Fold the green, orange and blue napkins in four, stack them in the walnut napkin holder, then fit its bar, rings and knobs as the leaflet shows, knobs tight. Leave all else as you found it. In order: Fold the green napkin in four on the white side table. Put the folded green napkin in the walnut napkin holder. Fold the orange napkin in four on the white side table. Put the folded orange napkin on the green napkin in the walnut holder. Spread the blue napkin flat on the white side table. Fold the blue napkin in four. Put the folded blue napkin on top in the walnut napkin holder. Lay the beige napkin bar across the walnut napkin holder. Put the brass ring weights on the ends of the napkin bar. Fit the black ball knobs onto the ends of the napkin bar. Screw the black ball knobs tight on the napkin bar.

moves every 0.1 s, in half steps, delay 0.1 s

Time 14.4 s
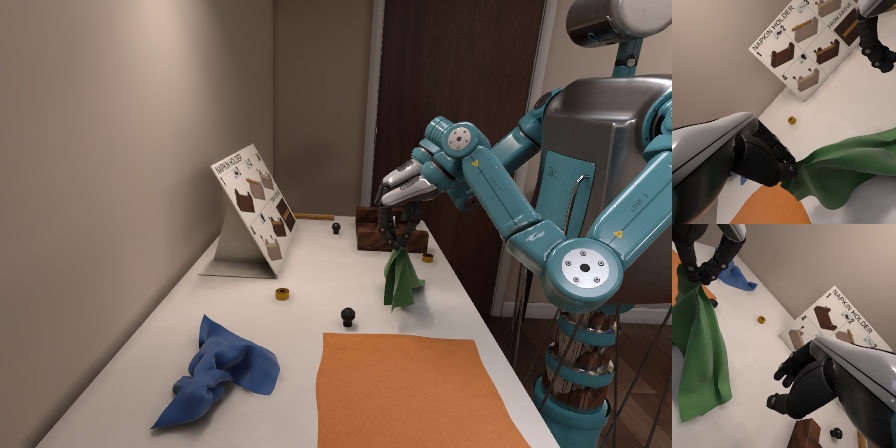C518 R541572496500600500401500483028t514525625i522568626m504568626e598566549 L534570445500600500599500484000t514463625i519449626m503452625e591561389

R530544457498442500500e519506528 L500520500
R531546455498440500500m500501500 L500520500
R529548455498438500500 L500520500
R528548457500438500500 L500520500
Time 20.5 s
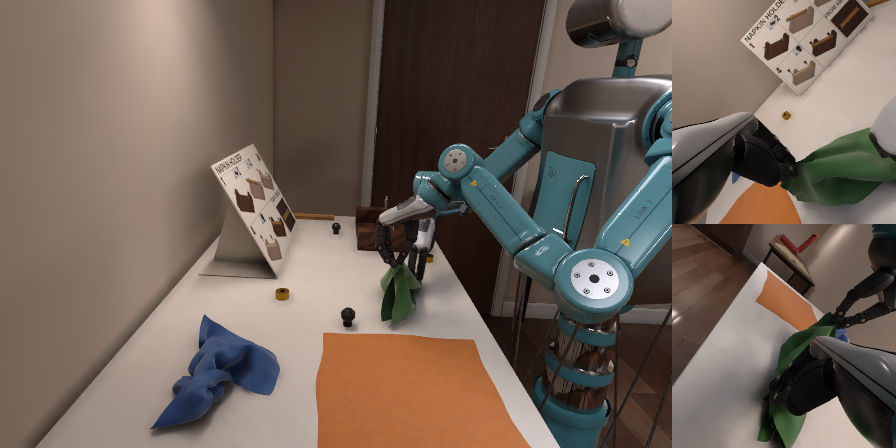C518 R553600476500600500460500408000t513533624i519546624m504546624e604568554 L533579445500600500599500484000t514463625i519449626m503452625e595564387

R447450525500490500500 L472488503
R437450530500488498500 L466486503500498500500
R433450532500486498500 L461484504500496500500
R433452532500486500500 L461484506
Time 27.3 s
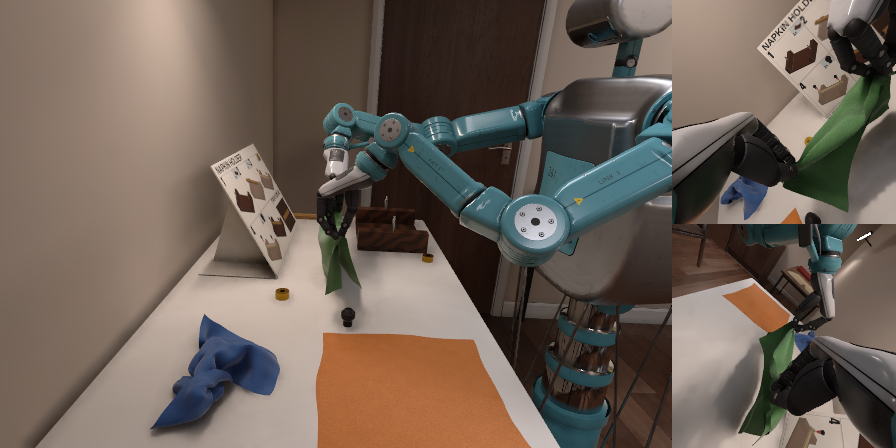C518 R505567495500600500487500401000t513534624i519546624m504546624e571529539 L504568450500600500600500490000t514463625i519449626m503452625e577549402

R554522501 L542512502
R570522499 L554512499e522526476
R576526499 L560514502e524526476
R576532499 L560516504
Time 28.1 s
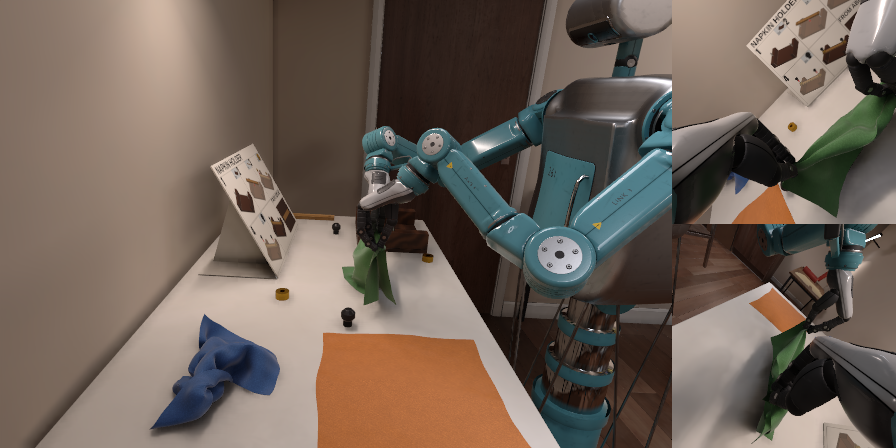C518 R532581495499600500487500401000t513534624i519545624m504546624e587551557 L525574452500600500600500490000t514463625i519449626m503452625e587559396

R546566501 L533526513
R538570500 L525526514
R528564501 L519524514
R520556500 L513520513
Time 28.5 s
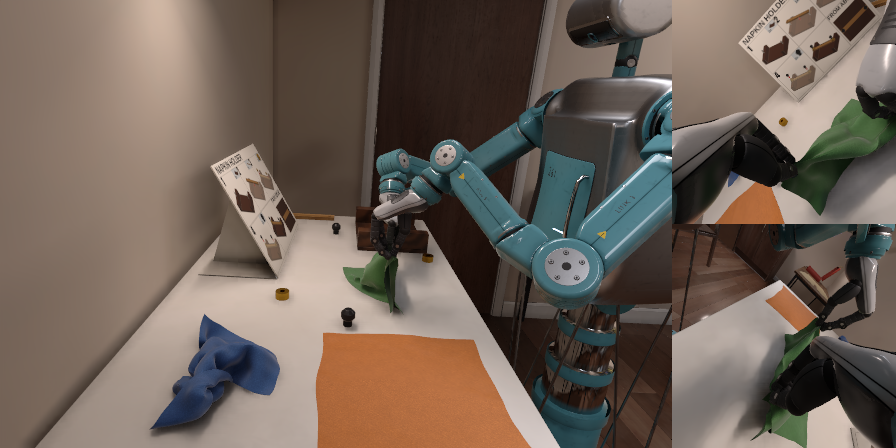C518 R542596495500600500487500401000t513534624i519545624m504546624e598560561 L533580455500600500600500490000t514463625i519449626m503452625e592564397

R512542499 L507514509
R506528499 L504510504
R504514498
hold
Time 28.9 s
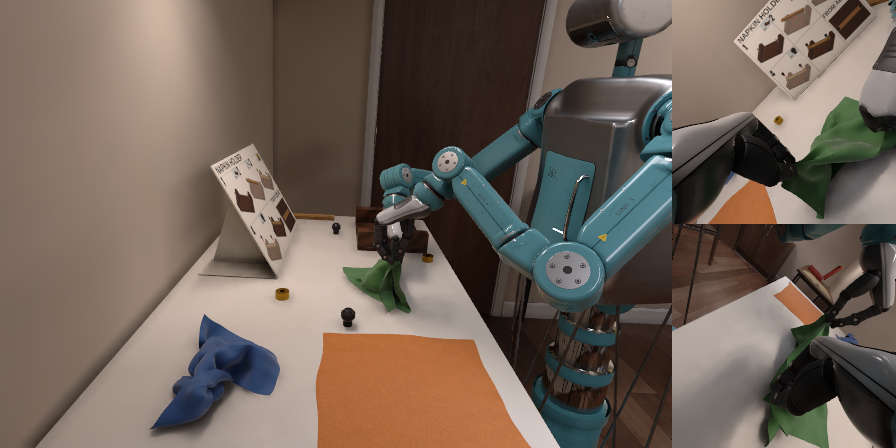C518 R544603494500600500487500401000t513534624i519545624m504546624e600562561 L534583456500600500600500490000t514463625i519449626m503452625e593565397

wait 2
Rt503517495i500491496m501497498
Rt503507497i501503500m500507500
Rt502493500i502520503m500521502
Rt502484500i502528502m500525501
Rt501482501i502527501m500524501
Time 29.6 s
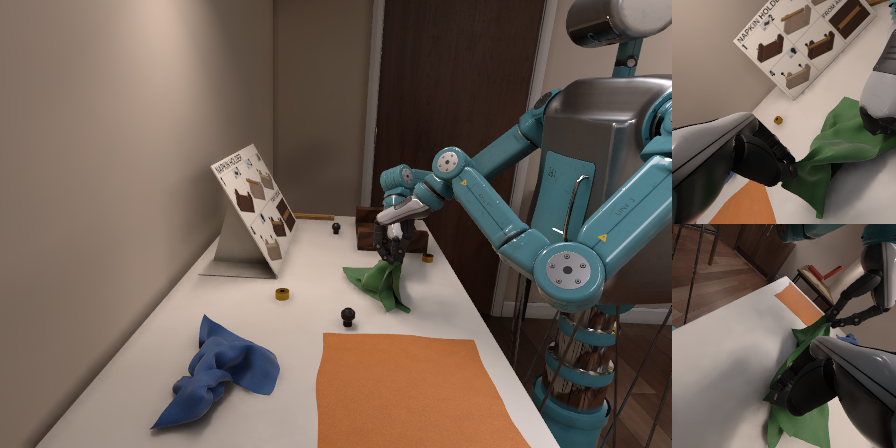C518 R544603494500600500487500401008t515533623i520554626m504557625e600562561 L534583456500600500600500490000t514463625i519449626m503452625e593565397

Rt500488501i501517499
hold
hold
hold
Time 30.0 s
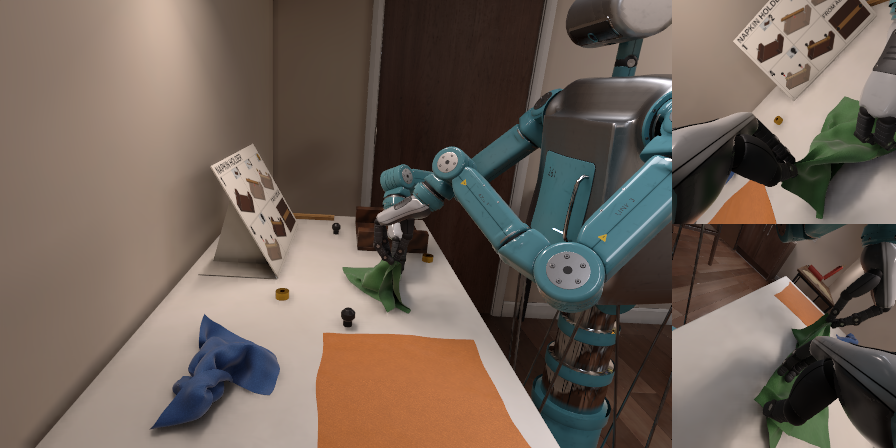C518 R544603494500600500487500401043t515517625i521576626m504575626e600562561 L534583456500600500600500490000t514463625i519449626m503452625e593565397

hold
R500498500
hold
R500498500
R500496500
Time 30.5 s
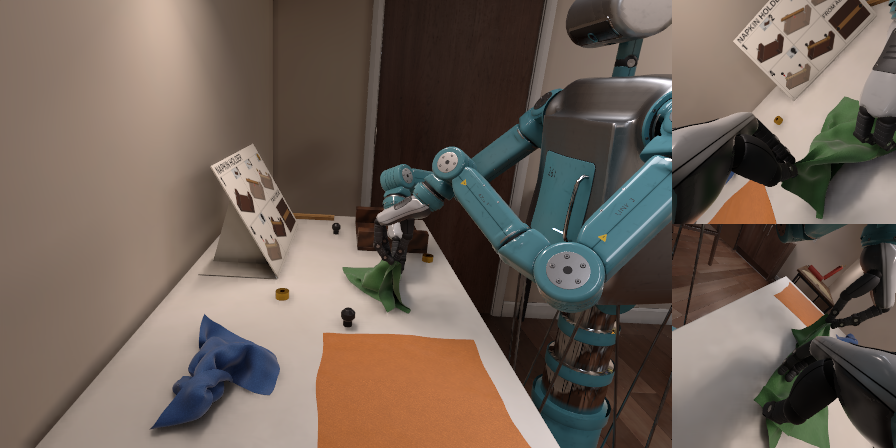C518 R544603494500600500487500401044t515517625i521576626m504576626e600562561 L534583456500600500600500490000t514463625i519449626m503452625e593565397

R500492502
R500484502
R500476504
R499468510
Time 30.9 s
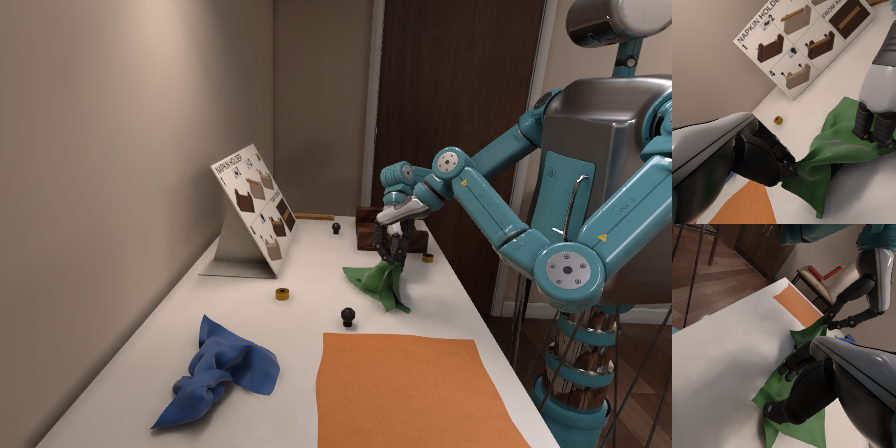C518 R544600495500600500487500401044t515517625i521576626m504576626e600562561 L534583456500600500600500490000t514463625i519449626m503452625e593565397

R498466520
R497468528
R499472528
R500482524
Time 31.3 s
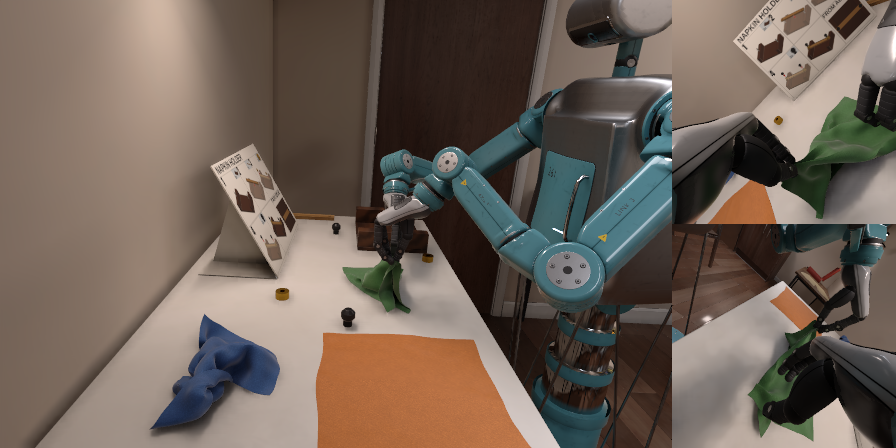C518 R544593499500600500487500401044t515517625i521576626m504576626e599559564 L534583456500600500600500490000t514463625i519449626m503452625e593565397

R498490516
R499496508
hold
hold
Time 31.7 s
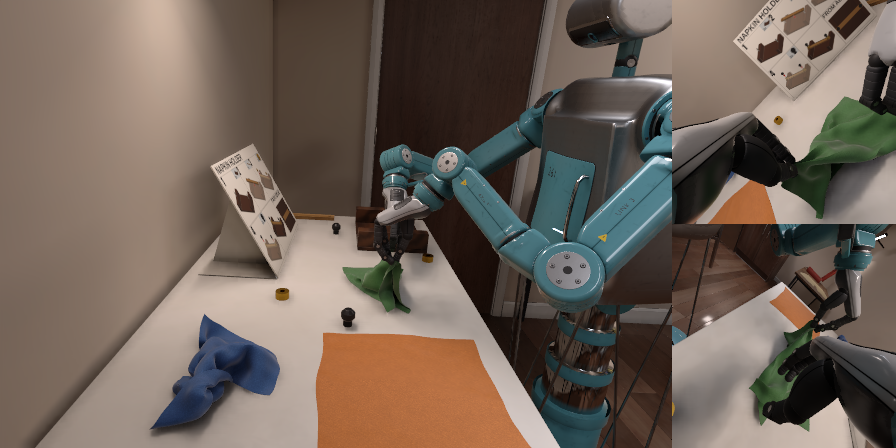C518 R544591502500600500487500401044t515517625i521576626m504576626e600558567 L534583456500600500600500490000t514463625i519449626m503452625e593565397

R498502500500508502500
R494502501498516502500
R489504505496530504500
R487506505493542505500
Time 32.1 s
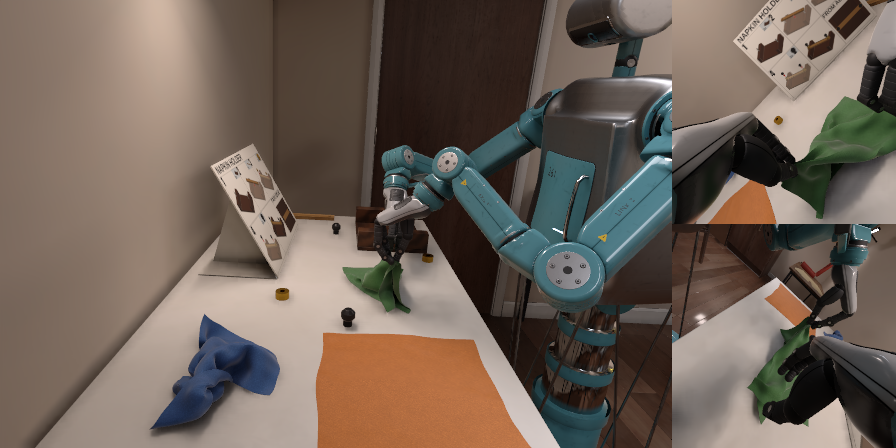C518 R543591502499600499479498402044t515517625i521576626m504576626e601558567 L534583456500600500600500490000t514463625i519449626m503452625e593565397

R485508507493552507500
R481508506491560509500
R479508506491562511500
R481510506491562509500
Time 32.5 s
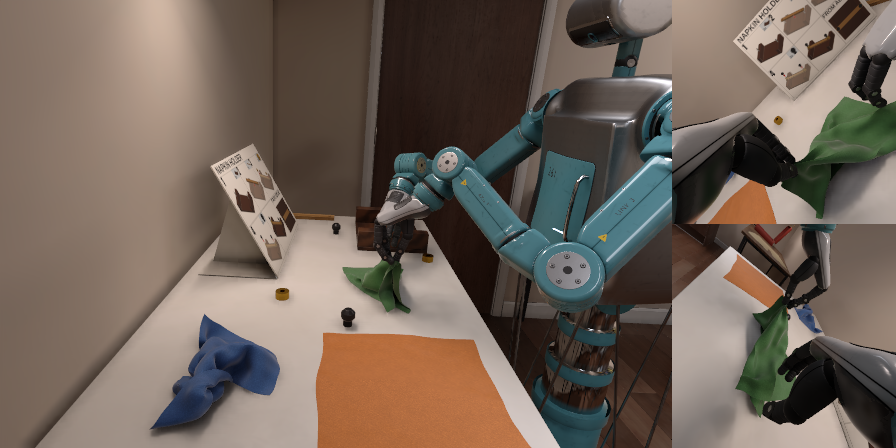C518 R538593504491599495438490422044t515517625i521576626m504576626e611564569 L534583456500600500600500490000t514463625i519449626m503452625e593565397

R481510506491564509500
R481510504491564509500
R481512504491562509500
R483516504493556509500
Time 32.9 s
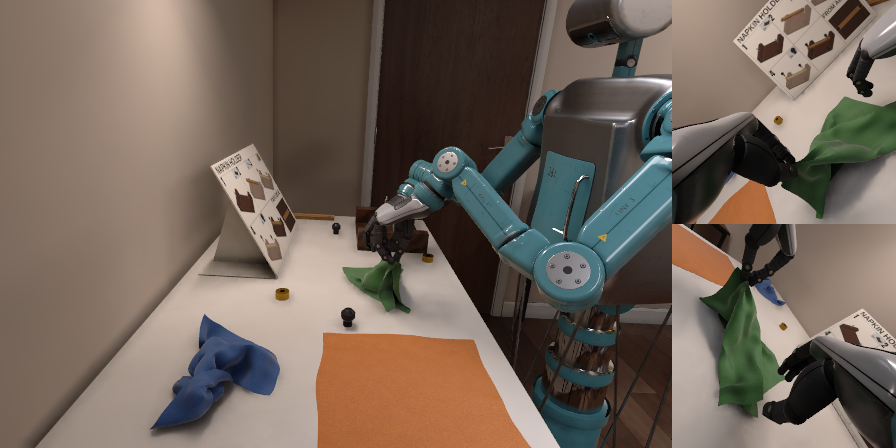C518 R535595505483598494413482454044t515517625i521576626m504576626e617570564 L534583456500600500600500490000t514463625i519449626m503452625e593565397

R486522503495546508500
R490528501495534506500
R494534501498520504500
R498534502500510502500
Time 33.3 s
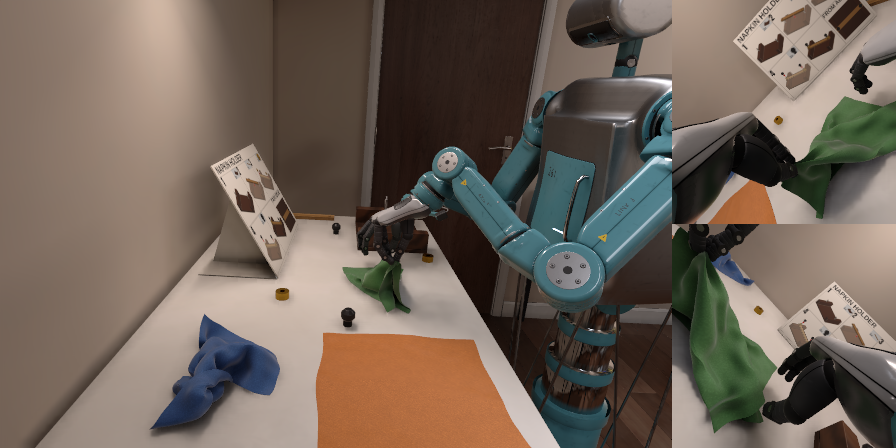C518 R532600505477597495404476483044t515517625i521576626m504576626e623577553 L534583456500600500600500490000t514463625i519449626m503452625e593565397

R500526500
R502518498
R508510499
R516510500t501500500 L502502500
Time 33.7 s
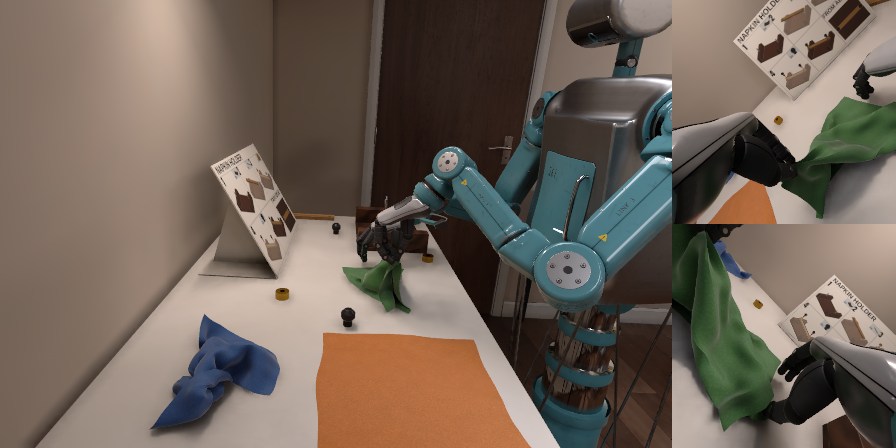C518 R532604505476597496404475486043t514518624i521576626m504576626e626579551 L534582456500600500600500490000t514463625i519449626m503452625e593565397

R530510501t501498500 L506502501
R542508500t501496500 L508502499
R554508499t501493501 L510502499
R560508498t501492501 L512502499
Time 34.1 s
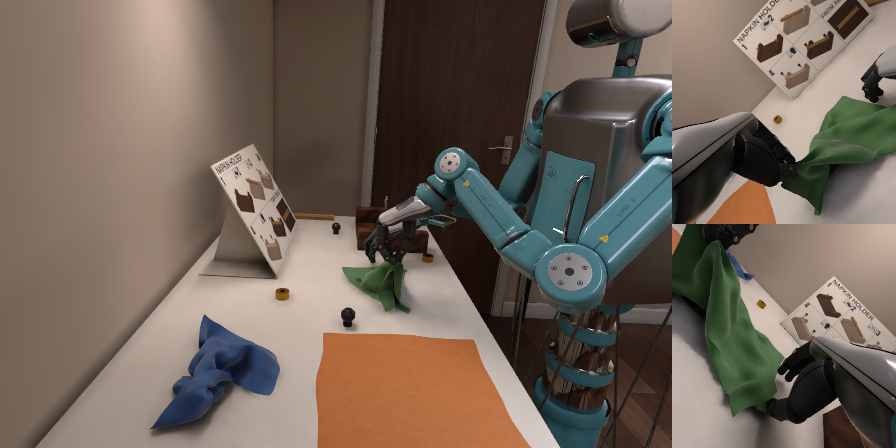C518 R540604505475597496404475486039t515522624i521576626m504576626e633580552 L535583456500600500600500490000t514463625i519449626m503452625e594566397

R562508500t501492501 L512502499
R562508500t501491501 L512502497
R562508500t501490501 L512502497
R564508498t500490501 L512502497
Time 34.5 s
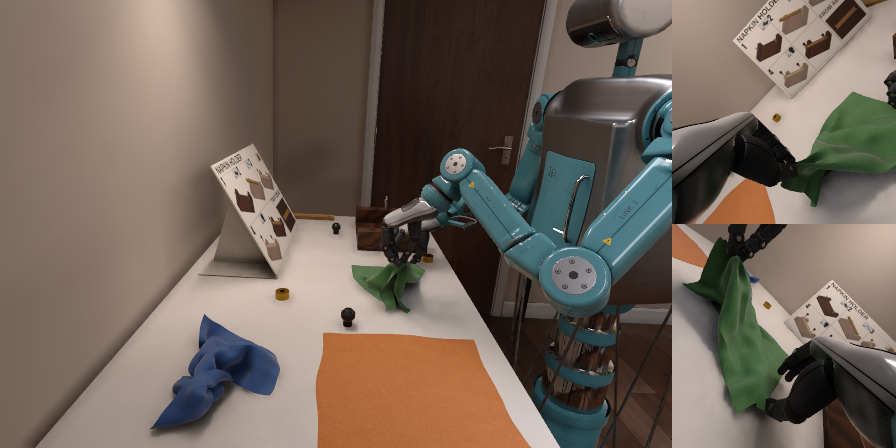C518 R551604505475597496404475486040t516521624i521576626m504576626e641580554 L538583456500600500600500490000t514463625i519449626m503452625e595567396

R564508498t500490501 L512502499
R562508500t500490501 L510502499
R560510500 L510502499
R556510500t500490501 L510502499
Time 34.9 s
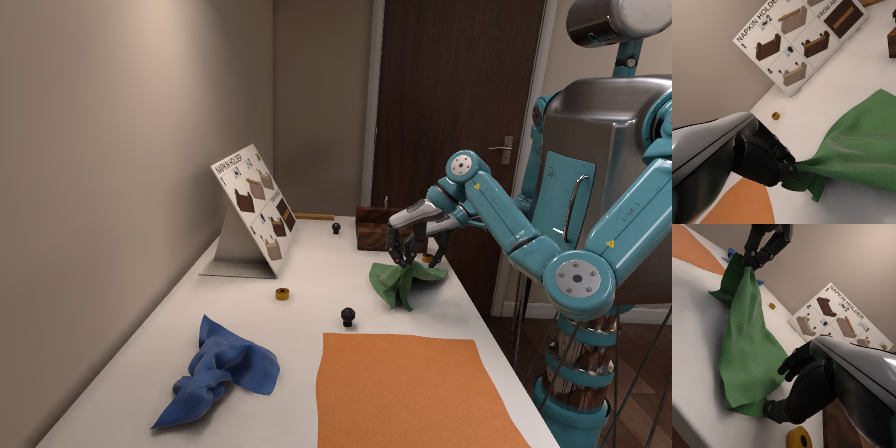C518 R563604505475597496404475486043t516518624i521576626m504576626e653579555 L540584455500600500600500490000t514463625i519449626m503452625e596568395

R544506498t500490500 L508502499
R532502499 L506502499
R514492497
R498480496500502498500t499495500
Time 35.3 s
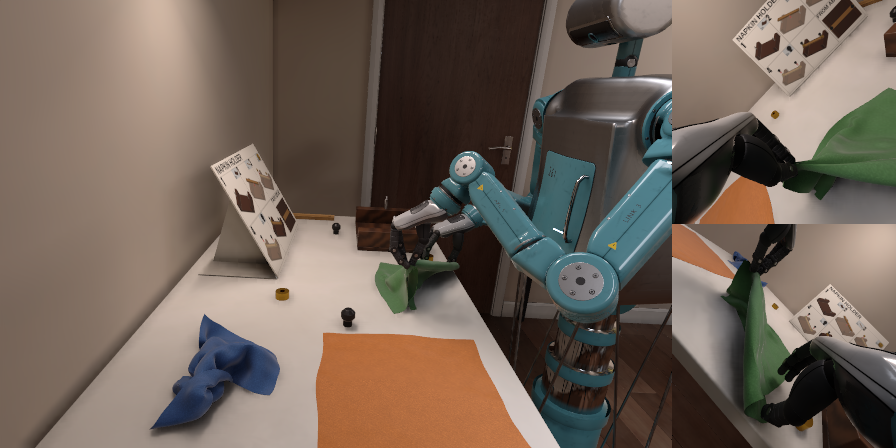C518 R571604504476597496404476486049t516512624i521576626m504576626e661577556 L542584455500600500600500490000t514463625i519449626m503452625e597568395

R475470489501504494500t499502500
R453468483501504488500t500507500e419524462
R432472475504506482500t500508500e389526445
R418478472504508478500e374516433
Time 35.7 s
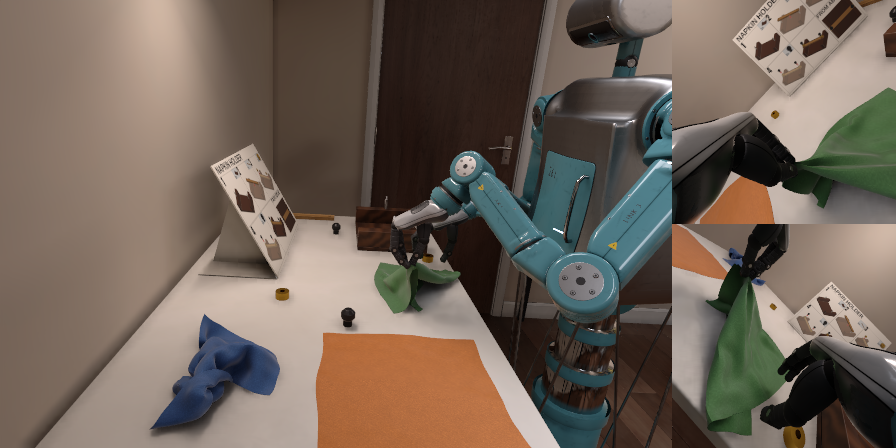C518 R563597501484599498402484489047t515514625i521576626m504576626e646582548 L542584455500600500600500490000t514463625i519449626m503452625e597568395

R419484470502508478500e370500449
R428486475502508480500e380484476
R447490483501506486500e411480489
R465494491501504492500e444484495
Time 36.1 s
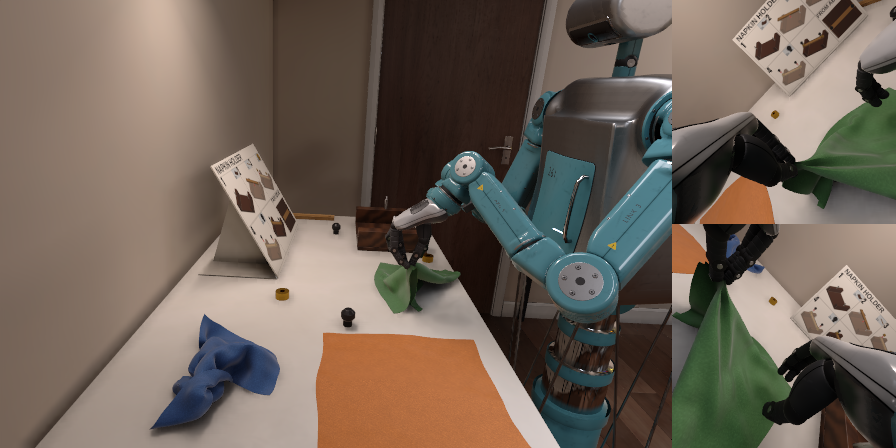C518 R549595496497600500400497494044t515517625i521576626m504576626e626581542 L542584455500600500600500490000t514463625i519449626m503452625e597568395

R484498494498502496500e474492497
hold
hold
hold
hold
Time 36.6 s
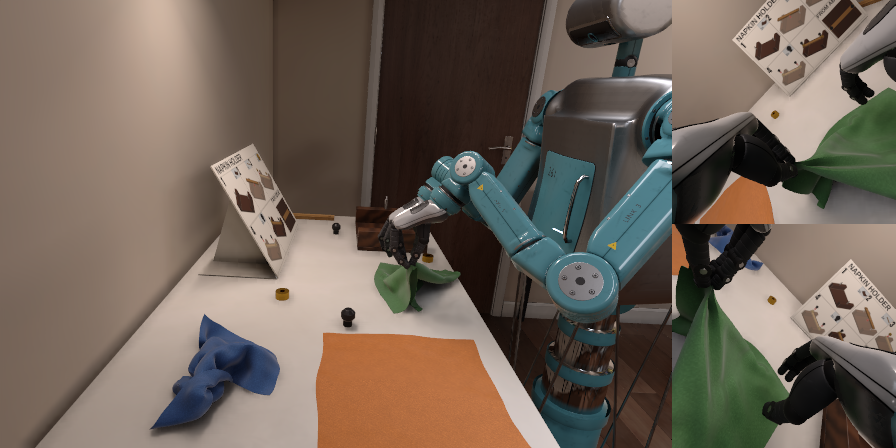C518 R546594495500600500400500495044t515517625i521576626m504576626e618579541 L542584455500600500600500490000t514463625i519449626m503452625e597568395

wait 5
R498502504500504500500t500501500i500498500m500498500e498498504
R497506510500510500500t500502500m500499500e495496510
R496510518500518500500t500507499i500495499m500497499e493494513
R494514523500526500500t500501500i500499500m500499500e497498508
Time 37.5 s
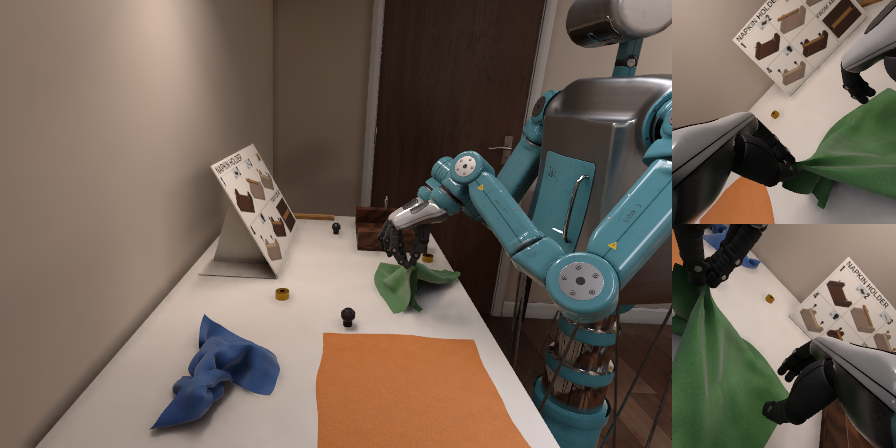C518 R546595496500600500400500499042t515518625i521575626m504575626e618579542 L542584455500600500600500490000t514463625i519449626m503452625e597568395

R493520527500530500500t500507499i500495499m500496499
R493526527500530498500t500499500i500501500m500499500
R494532523500526498500
R494536516500518500500m500501500
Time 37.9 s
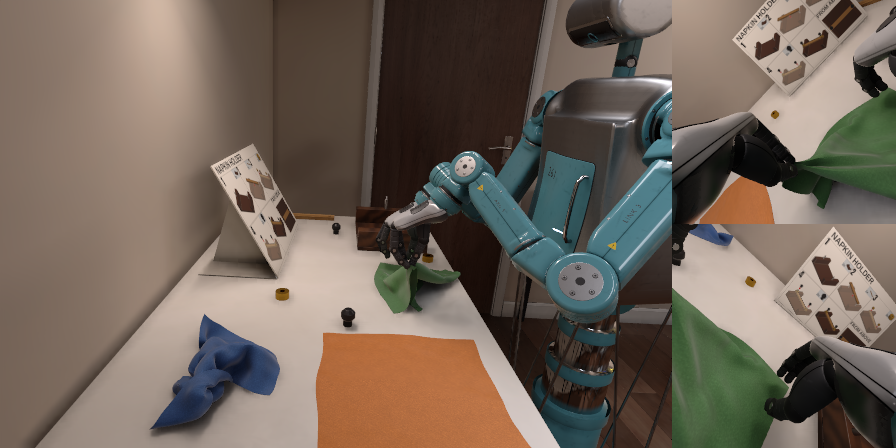C518 R544600503501600499402501521034t515522624i521572625m504572625e620579542 L542584455500600500600500490000t514463625i519449626m503452625e597568395

R497534510502510500500
R500528504
R500520502500502500500
R500512500
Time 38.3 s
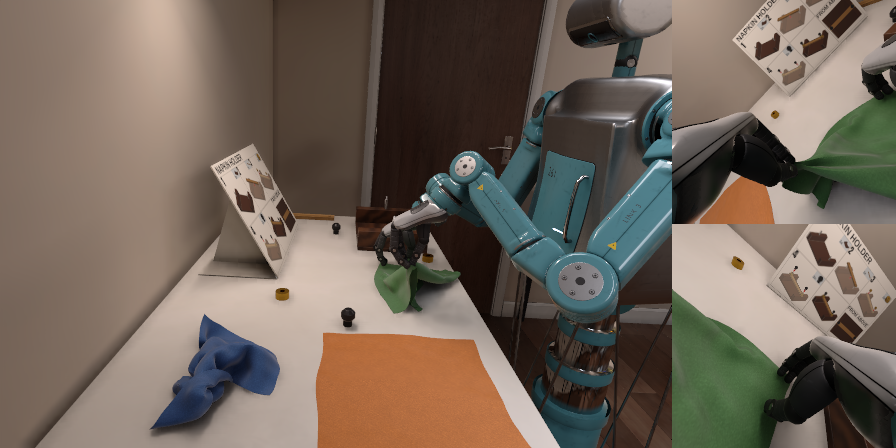C518 R544606504501600500404500528037t515520624i521573625m504573625e622580541 L542584455500600500600500490000t514463625i519449626m503452625e597568395

Rm500501501 L500500500
Ri500501501
hold
Rm500502501
Rt500502501i500499501m500498501
Rt500505500i500496500m500496500
Ri500495500m500495500
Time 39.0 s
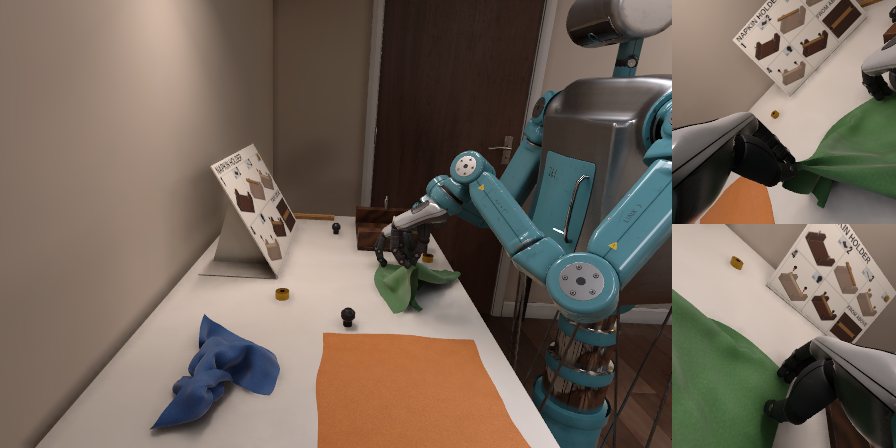C518 R543606504499600500404499529036t515520624i521572626m504572625e622580541 L542584455500600500600500490000t514463625i519449626m503452625e597568395

Rt500506500i500494500m500495500
Ri501495500m500495500
Rt500504500i501495500m500495500
Rt500505500i500494500m500495500
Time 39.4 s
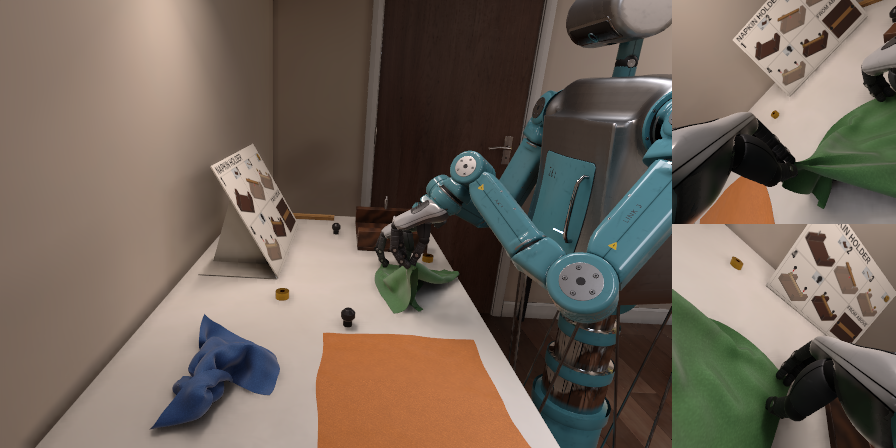C518 R543606504500600500404500529027t515525625i521567625m504566625e622580541 L542584455500600500600500490000t514463625i519449626m503452625e597568395

Rt500505500i500495500m500495500
Rt500505500i500495500m500495500
Rt501506500i500495500m500495500
Rt500506500i500495500m500495500
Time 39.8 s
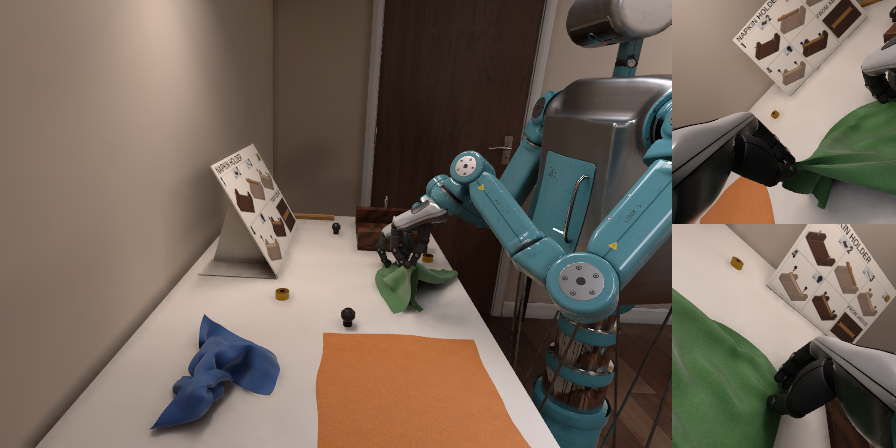C518 R543606504500600499404500529017t515528625i521561625m504560625e622580541 L542584455500600500600500490000t514463625i519449626m503452625e597568395

Rt500506500i500495500m500495500
Rt500506500i500495500m500495500
Rt500507500i500495500m500495500
Rt500507500i500494500m500495500
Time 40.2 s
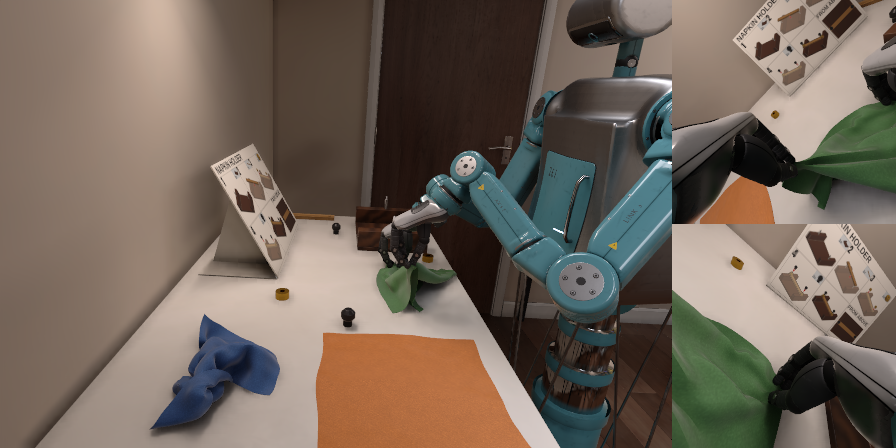C518 R543606504500600499404500528007t515533625i521555626m504555625e622580541 L542584455500600500600500490000t514463625i519449626m503452625e597568395

Rt500508499i500494499m500494500
Rt501503499i500493499m500494500
Rt501512496i499493497m500497498
Rt502519494i498489496m501496497
